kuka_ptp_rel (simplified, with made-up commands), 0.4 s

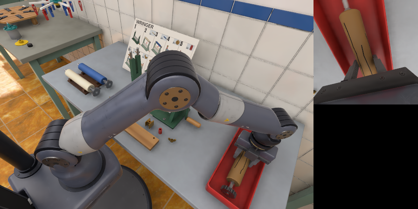R joints 48 58 53 0 68 -48, 460 -442 31, 0 0 -100, 1 -100 0, 44. Torso joints 393. Camera 42 -352 607, 54 43 -73, 63 -77 2

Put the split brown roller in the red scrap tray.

PTP_REL {A1 -0.04, A2 0.18, A3 0.04, A4 0.00, A5 -0.05, A6 0.03}
GRIP(62.5)
